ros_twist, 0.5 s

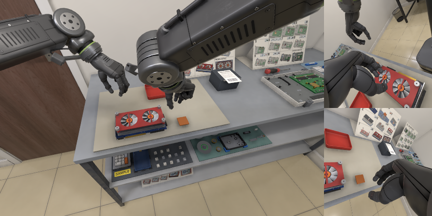R 440 -93 203, 0 0 -100, 72 -70 0, 22, tips 13 22 105, 20 57 105, 5 57 105, -8 34 55, -18 33 50. L 519 86 203, 0 0 -100, 37 93 0, 22, tips 13 -22 105, 20 -57 105, 5 -57 105, -8 -34 56, -18 -33 50. Base. Camera 136 -13 491, 70 -10 -71, -14 -99 0

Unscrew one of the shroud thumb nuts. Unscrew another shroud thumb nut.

right_twist: {linear: {x: -0.001, y: 0.000, z: 0.001}, angular: {x: 0.00, y: 0.00, z: 0.00}}
right_gripper: {position: 0.022}
right_thumb: {thumb_x: 0.000, thumb_y: 0.000, thumb_z: 0.000}
right_index: {index_x: 0.000, index_y: 0.000, index_z: 0.000}
right_middle: {middle_x: 0.000, middle_y: 0.000, middle_z: 0.000}
right_ring: {ring_x: 0.000, ring_y: 0.000, ring_z: 0.000}
right_little: {little_x: 0.000, little_y: 0.000, little_z: 0.000}
left_twist: {linear: {x: -0.001, y: 0.000, z: 0.001}, angular: {x: 0.00, y: 0.00, z: 0.00}}
left_gripper: {position: 0.022}
left_thumb: {thumb_x: 0.000, thumb_y: 0.000, thumb_z: 0.000}
left_index: {index_x: 0.000, index_y: 0.000, index_z: 0.000}
left_middle: {middle_x: 0.000, middle_y: 0.000, middle_z: 0.000}
left_ring: {ring_x: 0.000, ring_y: 0.000, ring_z: 0.000}
left_little: {little_x: 0.000, little_y: 0.000, little_z: 0.000}
cmd_vel: {linear: {x: 0.106, y: -0.038}, angular: {z: 0.215}}
